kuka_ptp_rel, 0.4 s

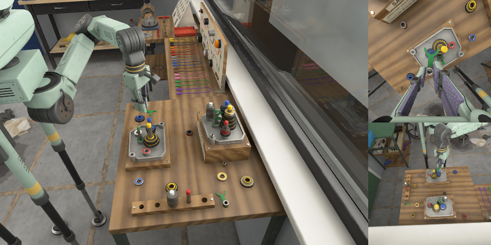R joints -72 113 61 128 55 97 -28, 539 -7 188, 0 1 -100, -58 -81 -1, 17. Torso joints 618. Base. Camera 602 -745 708, 9 76 -65, 99 -15 -3

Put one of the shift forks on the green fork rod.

PTP_REL {A1 4.37, A2 -2.70, A3 -1.29, A4 5.11, A5 0.34, A6 -0.24, A7 -18.64}
GRIP(10.0)
